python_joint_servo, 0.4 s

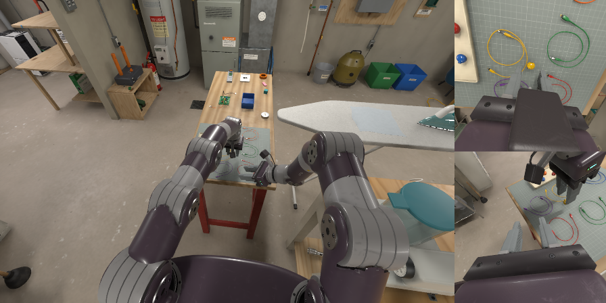R joints -3 35 40 87 104 50 21, 508 -3 106, 33 76 -56, 92 -40 1, 36. L joints -12 79 2 38 -2 50 9, 666 63 45, 20 -1 -98, -7 -100 0, 36. Torso joints 771. Camera 22 10 792, 65 8 -75, 13 -99 0
right.servo_j([-0.046, 0.615, 0.698, 1.514, 1.808, 0.868, 0.358])
right.gripper.move(0.036)
left.servo_j([-0.215, 1.374, 0.036, 0.657, -0.038, 0.874, 0.162])
left.gripper.move(0.036)
torso.move(0.771)

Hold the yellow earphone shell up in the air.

left.servo_j([-0.218, 1.325, 0.088, 0.714, -0.056, 0.749, 0.171])
left.gripper.move(0.027)
